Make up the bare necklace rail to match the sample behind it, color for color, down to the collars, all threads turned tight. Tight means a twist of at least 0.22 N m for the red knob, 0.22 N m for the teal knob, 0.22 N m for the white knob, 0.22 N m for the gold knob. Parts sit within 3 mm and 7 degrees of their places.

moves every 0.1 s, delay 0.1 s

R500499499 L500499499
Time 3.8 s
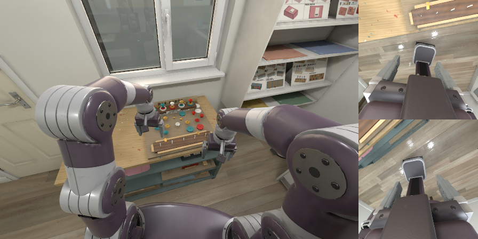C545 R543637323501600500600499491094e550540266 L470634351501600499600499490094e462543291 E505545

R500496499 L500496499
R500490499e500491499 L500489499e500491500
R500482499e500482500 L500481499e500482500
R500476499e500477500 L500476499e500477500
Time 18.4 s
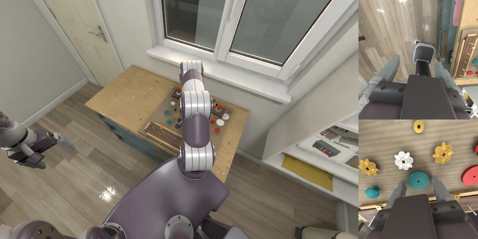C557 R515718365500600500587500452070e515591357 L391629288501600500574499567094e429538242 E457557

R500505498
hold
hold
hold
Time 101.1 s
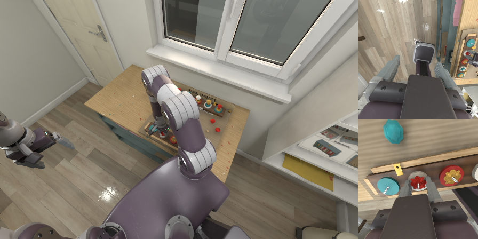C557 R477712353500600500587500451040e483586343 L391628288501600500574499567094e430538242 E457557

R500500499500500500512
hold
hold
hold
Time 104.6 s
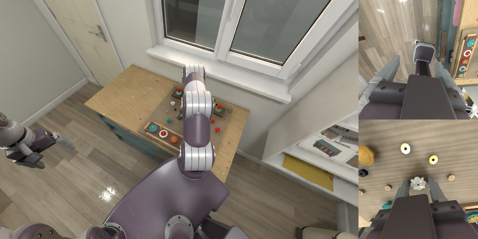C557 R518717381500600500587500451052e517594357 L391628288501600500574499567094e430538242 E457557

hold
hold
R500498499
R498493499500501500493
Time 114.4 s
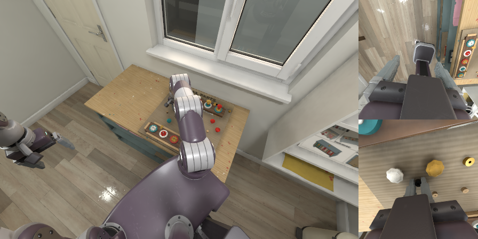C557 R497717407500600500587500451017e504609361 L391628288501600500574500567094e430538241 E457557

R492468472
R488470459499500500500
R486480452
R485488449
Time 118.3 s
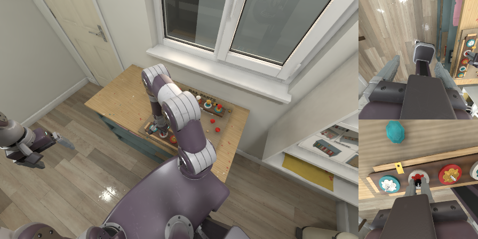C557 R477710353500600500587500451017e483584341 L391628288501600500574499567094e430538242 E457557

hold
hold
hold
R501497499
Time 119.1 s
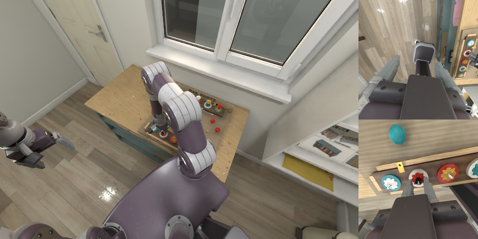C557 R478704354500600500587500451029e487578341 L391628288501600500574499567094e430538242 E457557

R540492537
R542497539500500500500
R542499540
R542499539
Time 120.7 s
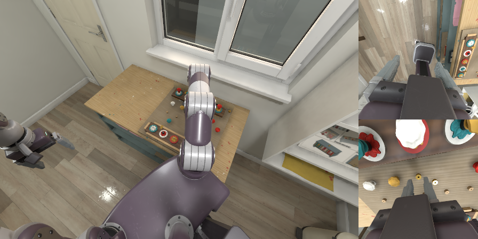C557 R527708401500600500587500451029e523594359 L391628288501600500574499567094e430538241 E457557

hold
hold
hold
R499507498
R498515497
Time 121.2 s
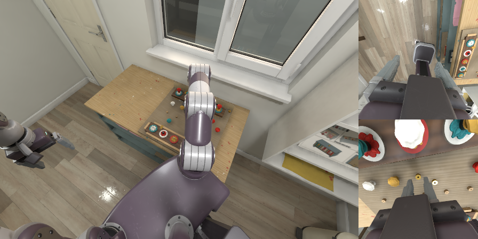C557 R527708401500600500587500451029e523595359 L391628288501600500574499567094e430538241 E457557

R499521497
R500520499
R500517499
R500510499
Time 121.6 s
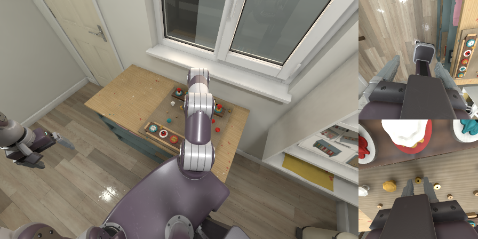C557 R526717400500600500587500451029e523603360 L391628288501600500574499567094e430538241 E457557

R500504498
hold
hold
R500486499
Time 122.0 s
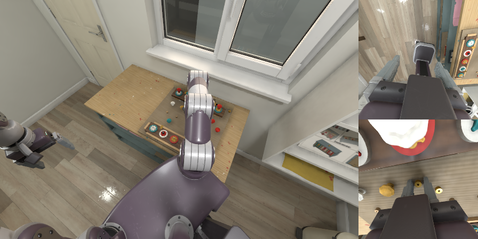C557 R526719400500600500587500451029e523604360 L391628288501600500574499567094e430538241 E457557

R500474499
R500471499
R499476499
R499486499
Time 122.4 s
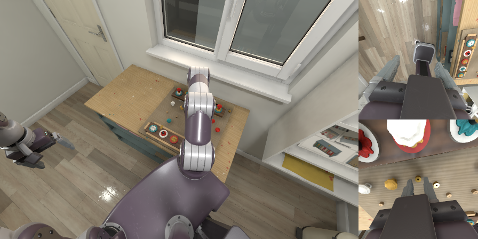C557 R526710400500600500587500451029e522595359 L391628288501600500574500567094e430538241 E457557

R500494499
hold
hold
hold
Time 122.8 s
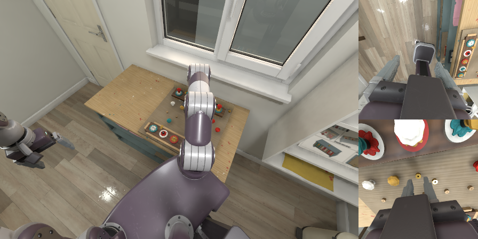C557 R526708400500600500587500451029e522594358 L391628288501600500574500567094e430538241 E457557

hold
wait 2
R500507499
R500516499
R500521498
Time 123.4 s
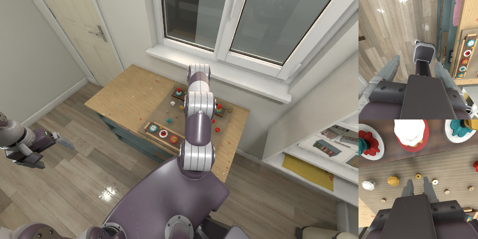C557 R526710400500600500587500451029e522597359 L391628288501600500574499567094e430538242 E457557

R500520499
R500516499
R500510499
R500504498
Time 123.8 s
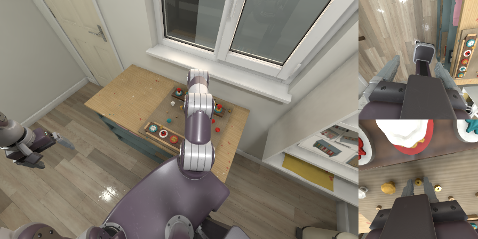C557 R526718400500600500587500451029e523604360 L391628288501600500574499567094e430538241 E457557

hold
hold
R500499499
R500499499500500500482
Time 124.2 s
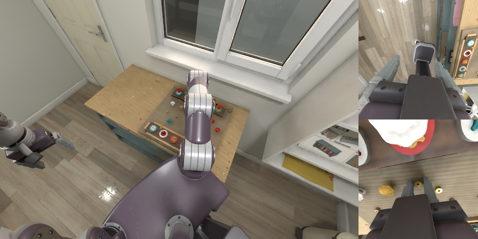C557 R526719400500600500587500451029e523604360 L391628288501600500574499567094e430538241 E457557

hold
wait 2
R499497499500500500493
R497488498
R493477496500499500504
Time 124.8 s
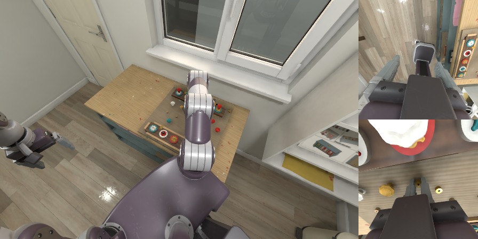C557 R526718400500600500587500451017e522602360 L391628288501600500574500567094e430538241 E457557

R482469491
R469468485500500500500
R458475481
R453484479
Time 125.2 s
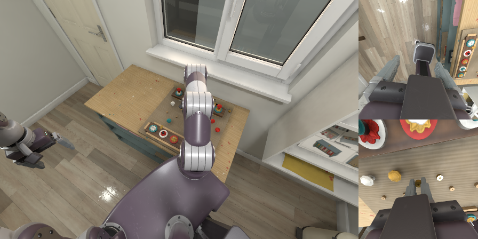C557 R516707396500600501587500451017e514590357 L391628288501600500574500567094e429538241 E457557

R452492478
R451495478
R450498477
R450498477
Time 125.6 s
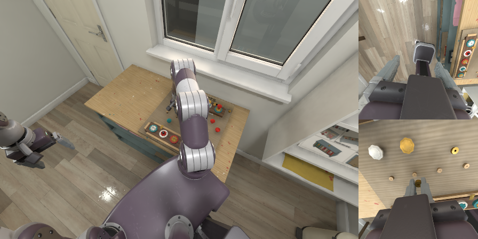C557 R497704388501600501587500451017e501585352 L391628288501600500574500567094e430538241 E457557

R450499478
R450499478
R453500479
R459499481
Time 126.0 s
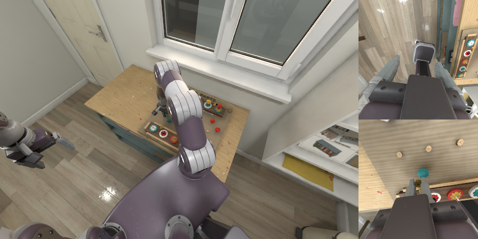C557 R476703380501600501587500451017e488585347 L391628288501600500574500567094e430538242 E457557

R469499485
R480499491
R491500495
hold
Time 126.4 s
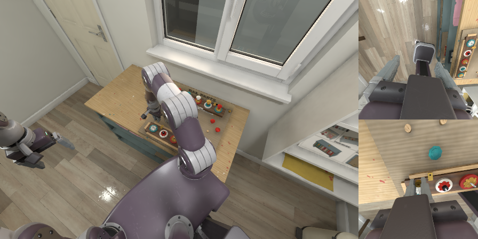C557 R465703375500600500587500451017e482585345 L391628288501600500574499567094e430538242 E457557

R500499499
hold
hold
hold
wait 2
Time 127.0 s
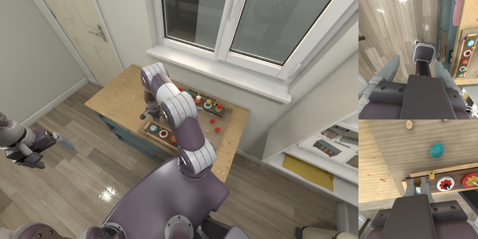C557 R465704375500600500587500451017e482585344 L391628288501600500574499567094e430538241 E457557

hold
R496501490
R491502482
R488502477
R489502478
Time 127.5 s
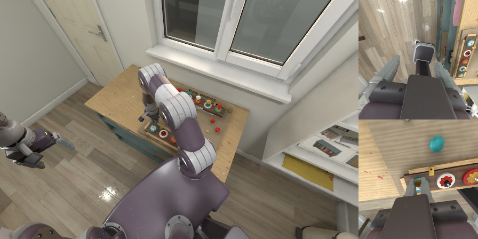C557 R461704369500600501587500451017e479585342 L391628288501600500574499567094e430538241 E457557

R492502482499500500500
R495501489
R497501494
R499502498
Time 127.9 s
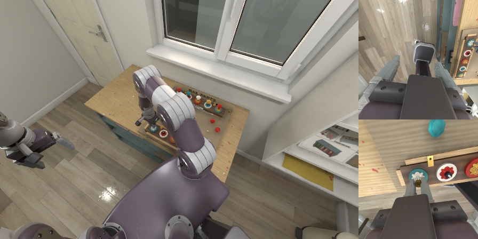C557 R459705364500600500587500451017e476585340 L391628288501600500574499567094e430538242 E457557

R500503499
R501503499
R501502499
hold
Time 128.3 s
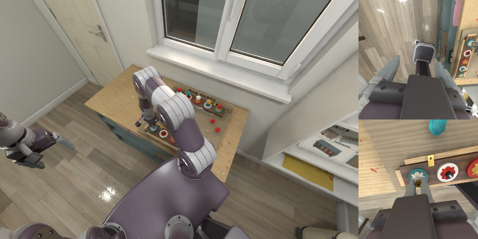C557 R459707364500600500587500451017e476586340 L391628288501600500574499567094e430538242 E457557

hold
hold
R500503500
R500508500
R500509499
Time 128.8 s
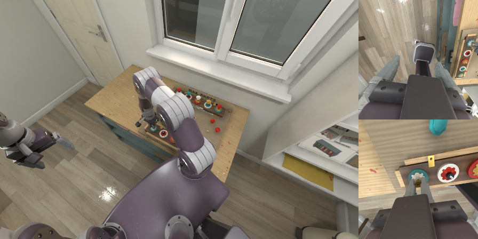C557 R459709364500600500587500451017e475588341 L391628288501600500574499567094e430538242 E457557

R501506499
R501502499
hold
hold
R500499499500500500512
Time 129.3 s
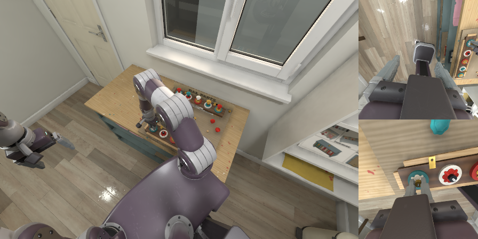C557 R459711364500600500587500451017e475589341 L391628288501600500574499567094e430538242 E457557

hold
hold
hold
R501492500
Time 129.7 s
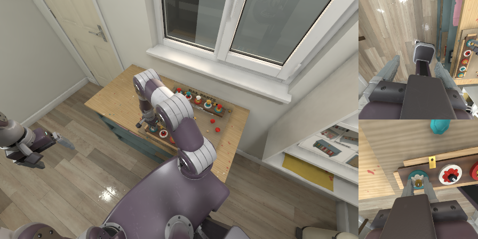C557 R459711364500600500587500451029e475589341 L391628288501600500574499567094e430538242 E457557

R501480500
R511472502
R529471507
R544479513
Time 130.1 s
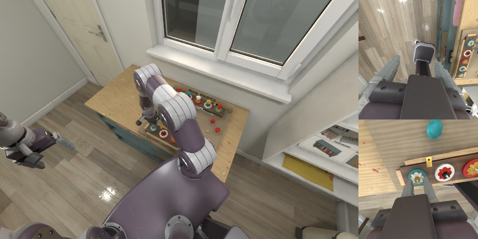C557 R464701365500600500587500452029e481580340 L391628288501600500574499567094e430538242 E457557

R552489516
R556497517
R557500517
R557500517e536499515
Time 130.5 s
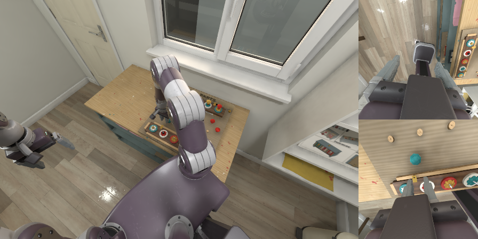C557 R486698372499600499587500451029e495577345 L391628288501600500574499567094e430538242 E457557

R557500516501500499500e537501514
R557500517e538502512
R557500516e537505509
R558500517e538505508
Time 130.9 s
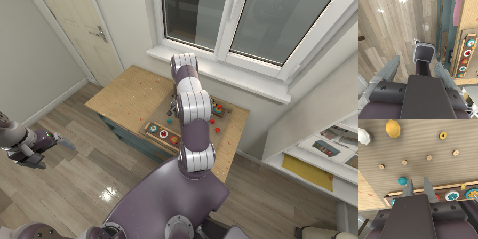C557 R509699379499600500587501452029e511578350 L391629288501600500574499567094e429539242 E457557

R557500516
R552505516
R544515513
R531522508
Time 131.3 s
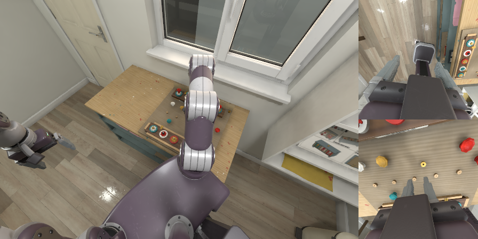C557 R530702386499600500588501452029e525583353 L391629288501600500574499567094e429539242 E457557

R515521503
R504515500
hold
hold
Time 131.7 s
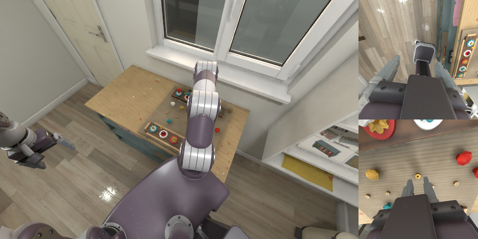C557 R534709387500600500587500452029e528589355 L391629288501600500574499567094e429539242 E457557

hold
hold
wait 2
R500499499
hold
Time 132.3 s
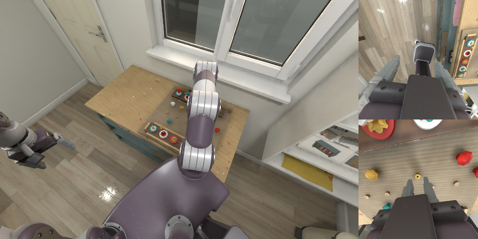C557 R534709387500600500587500451029e528589355 L391629288501600500574499567094e429539242 E457557

hold
R499507499
R498515499
R499521499
R500521499
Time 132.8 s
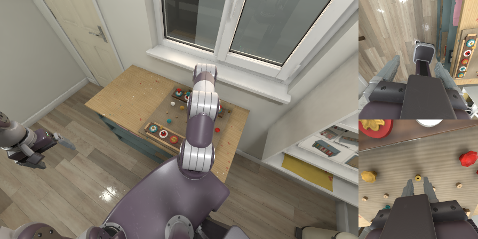C557 R533715387500600500587500451029e528595357 L391629288501600500574499567094e429539242 E457557

R500516499
R500510499
hold
hold
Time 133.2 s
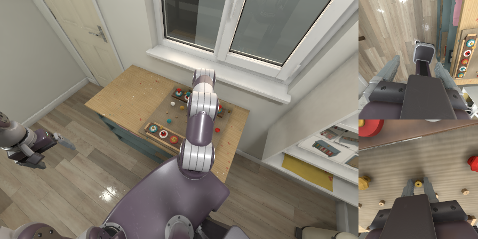C557 R533720387500600500587500451029e528599357 L391629288501600500574499567094e429539242 E457557

hold
R500499498500500500482
hold
hold
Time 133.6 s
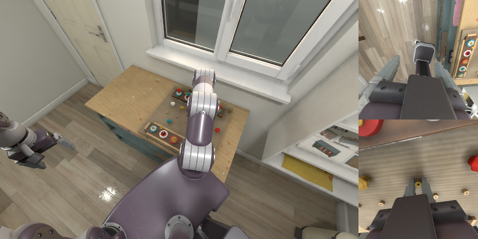C557 R533720387500600500587500451017e528599358 L391629288501600500574499567094e429539242 E457557

hold
R499493498
R497482496500500500493
R490472489
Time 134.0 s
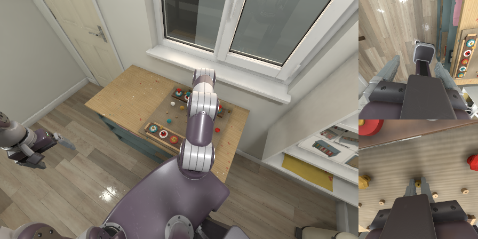C557 R533717386500600500587500451017e528596357 L391629288501600500574500567094e429539242 E457557

R480468479
R472471470
R466479463
R464488460
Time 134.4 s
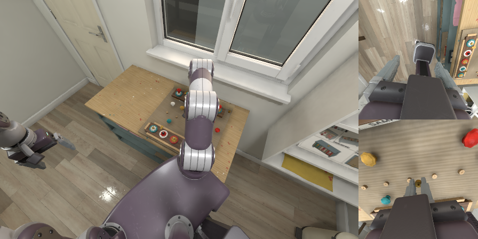C557 R522706376500600500587500452017e520583352 L391629288501600500574500567094e429539242 E457557

R463494460
R465497462
R467498464
R473499470
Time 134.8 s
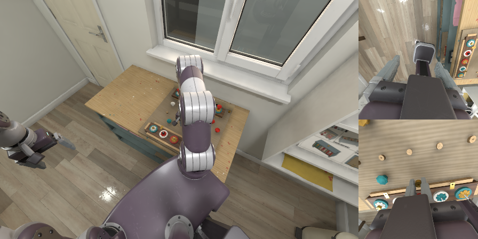C557 R508705360500600500587500452017e509578347 L391629288501600500574500567094e429539242 E457557

R481499479e483499487 Le500500499
R489499488e490501489
R495499494500501500500e496501494
Re498500498
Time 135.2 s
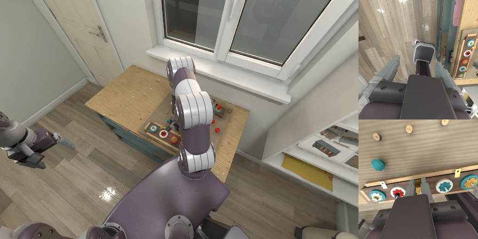C557 R502704354500600500587500451017e504578344 L391629289501600500574499567094e430539242 E457557

R500499500500500500500
hold
hold
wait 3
R495501490
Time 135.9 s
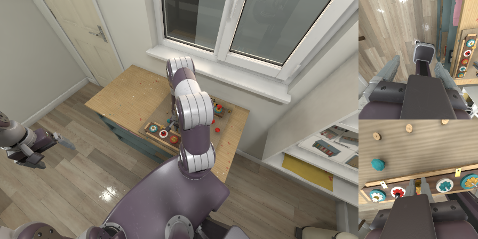C557 R502704354500600500587500451017e504578343 L391629288501600500574499567094e430539242 E457557

R489502480
R487502475e482501498 Le499500500
R487502475e482501499
R490502481e485502499 Le499499501
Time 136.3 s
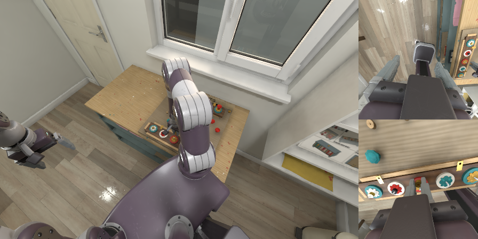C557 R498705347500600500587500451017e497578342 L391629288501600500574499567094e429538242 E457557

R493501488
R497501493
R499502497
R501504499
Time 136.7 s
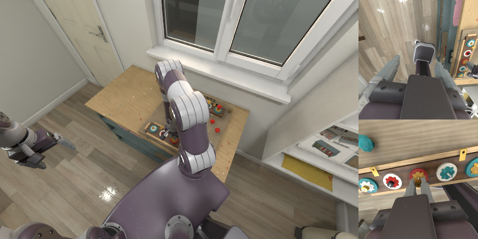C557 R495707342500600500587500451017e495579342 L391630288501600500574499567094e430539242 E457557

R501504500
hold
R500500499
hold
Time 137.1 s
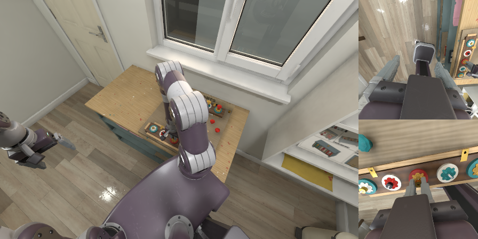C557 R495708343500600500587500451017e495581343 L391630288501600500574499567094e429539242 E457557

hold
R501504499
R501508499
R500508499
R500505500
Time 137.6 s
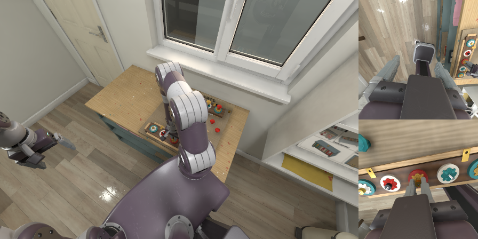C557 R495711342500600500587500451017e494584344 L391630288501600500574499567094e429539242 E457557

R500503499
hold
hold
R501500499500500500512
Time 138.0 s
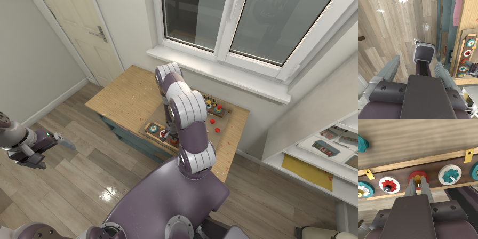C557 R495712343500600500587500451017e494584344 L391630288501600500574499567094e429539242 E457557

hold
hold
hold
R501492500
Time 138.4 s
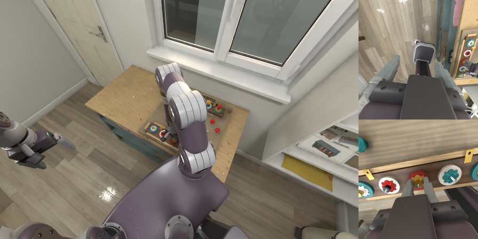C557 R495712342500600500587500451029e494584344 L391630288501600500574499567094e429539242 E457557

R503481501
R510470504
R521463509
R533465515e534467498 Le500501500
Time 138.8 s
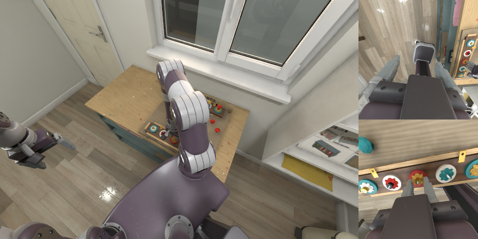C557 R498703344500600500587500451029e501574341 L391630288501600500574499567094e430539242 E457557

R542473521e540476500
R548483524e543487500
R550490525
R550495526
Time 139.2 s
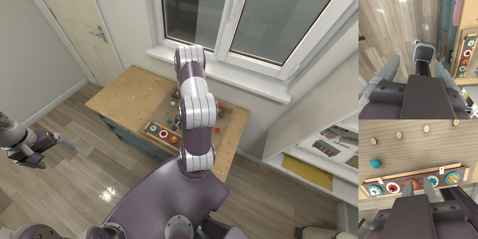C557 R515693353500600500587500451029e517566341 L391629289501600500574499567094e429539242 E457557

R552498525
R552499524
R552499525
R552499525
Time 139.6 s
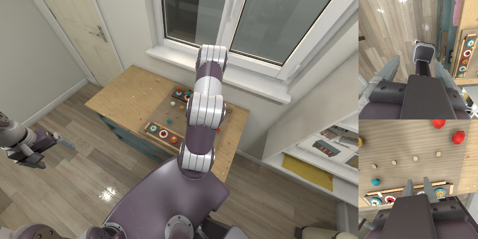C557 R536692363499600500587501451029e533569343 L391629289501600500574499567094e429539242 E457557

R551499524
R550500524
R551500525
R551499525501500499500
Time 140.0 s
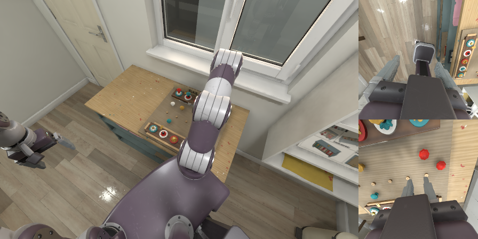C557 R557693374499600499587500451029e545575344 L391629289501600500574499567094e429539242 E457557

R551499525502500499500
R551499525503500498500
R551499525503500497500
R549499524503500497500
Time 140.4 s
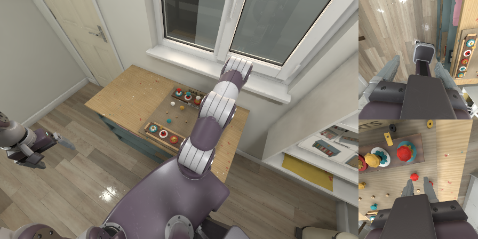C557 R578693384500600502587501451029e555583345 L390629288501600500574499567094e429539242 E457557

R547499524503500498500
R538499519503500498500
R527499513
R515499507502500499500
